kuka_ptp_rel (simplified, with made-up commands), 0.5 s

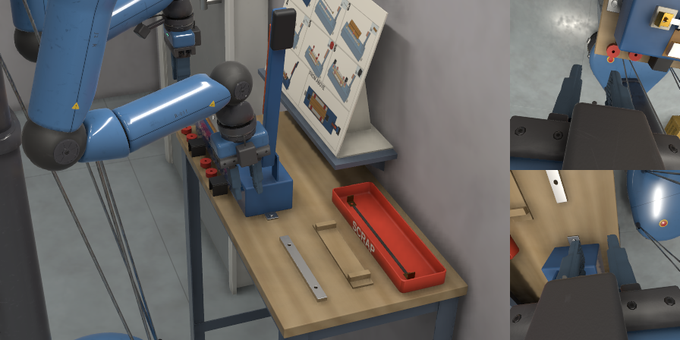R joints -5 -26 125 -1 -91 105, 300 -203 109, 13 -1 -99, -98 17 -13, 30. L joints 6 -9 115 0 -106 -16, 372 245 128, 0 0 -100, -17 -98 0, 32. Torso joints 819. Base. Camera -326 -1362 974, 41 74 -53, 88 -48 0

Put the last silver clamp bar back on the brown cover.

R: PTP_REL {A1 23.03, A2 11.01, A3 -15.15, A4 1.88, A5 -1.51, A6 -22.91}
L: PTP_REL {A1 -0.09, A2 -0.17, A3 0.24, A4 -0.03, A5 -0.01, A6 0.08}
